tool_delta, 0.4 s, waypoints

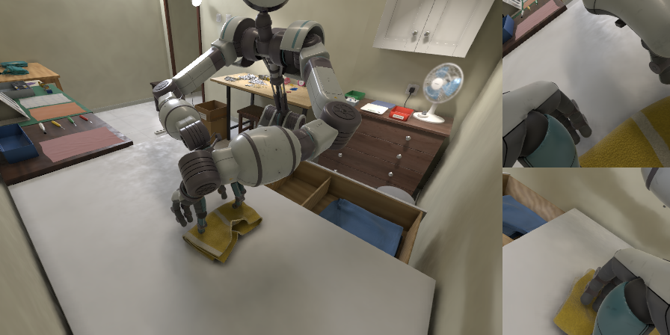R -44 542 615, 12 99 -9, 75 -15 -65, 48, tips 21 24 153, 30 92 155, 6 92 155. L -149 538 487, 11 99 -11, 75 -16 -64, 48, tips 21 -24 153, 30 -92 155, 6 -92 154. Base. Camera 736, 3 55 83, 100 -5 0

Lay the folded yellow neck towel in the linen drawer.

R500498515500500500501t500500500i499500500m500500500 L500498516499500500501t500500500i500500500m500500500 B500500500
